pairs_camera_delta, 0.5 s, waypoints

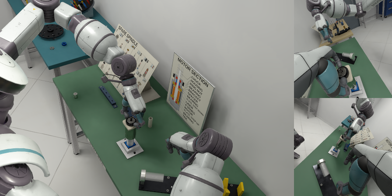R 115 233 1092, -7 71 70, -50 -64 59, 41, tips 22 15 146, 22 100 148, 9 54 93. L -67 105 1246, -15 78 61, -66 -54 52, 23, tips 25 -28 133, 25 -88 135, 9 -55 79. Base. Camera 1143, 7 -71 -70

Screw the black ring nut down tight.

R: position x=+0 y=+0 z=+0 rotation rx=+0.0 ry=+0.0 rz=+0.0 thumb thumb_x=+0 thumb_y=+0 thumb_z=+0 index index_x=+0 index_y=+0 index_z=+0 middle middle_x=+0 middle_y=+0 middle_z=+0 | L: position x=+0 y=+1 z=+0 rotation rx=-2.5 ry=+20.7 rz=+21.0 grip=-15 thumb thumb_x=+0 thumb_y=-6 thumb_z=-2 index index_x=+1 index_y=+7 index_z=-2 middle middle_x=+0 middle_y=+0 middle_z=+0 | base forward=+0 left=+0 turn_left=+0.0
